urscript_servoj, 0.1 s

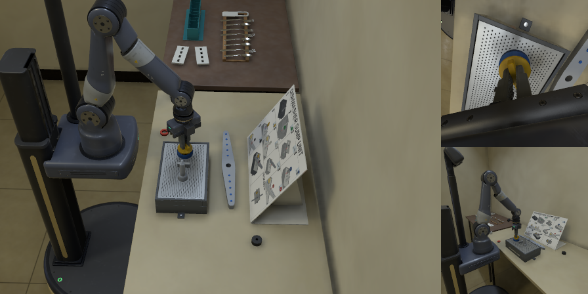R joints 6 19 117 0 45 -133, 362 -32 111, 0 0 -100, 80 60 0, 9. Torso joints 524. Base. Camera 482 -1328 1332, 0 73 -69, 100 1 2
servoj([0.1080, 0.3307, 2.0347, 0.0045, 0.7778, -2.3260])
rq_move(235)
set_torso([0.524])
set_base([0.000, 0.000, 0.0000])

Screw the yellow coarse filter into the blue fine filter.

servoj([0.1073, 0.3445, 2.0387, 0.0044, 0.7603, -2.3252])
rq_move(255)
set_base([0.000, 0.000, -0.0005])
